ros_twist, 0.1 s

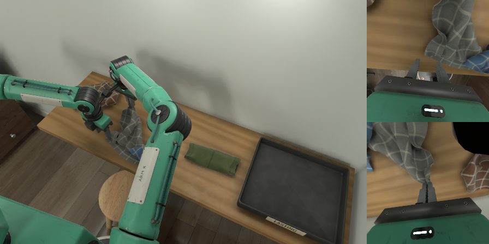R 701 47 88, 0 0 -100, 22 98 0, 3. L 536 100 68, 2 -1 -100, -22 -97 0, 43. Base. Camera 85 -393 927, 57 18 -80, 31 -95 0

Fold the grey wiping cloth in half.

right_twist: {linear: {x: 0.000, y: 0.000, z: 0.000}, angular: {x: 0.00, y: 0.00, z: 0.00}}
right_gripper: {position: 0.005}
left_twist: {linear: {x: 0.021, y: -0.036, z: -0.042}, angular: {x: 0.00, y: 0.04, z: -0.07}}
left_gripper: {position: 0.043}
cmd_vel: {linear: {x: 0.000, y: 0.000}, angular: {z: 0.00}}
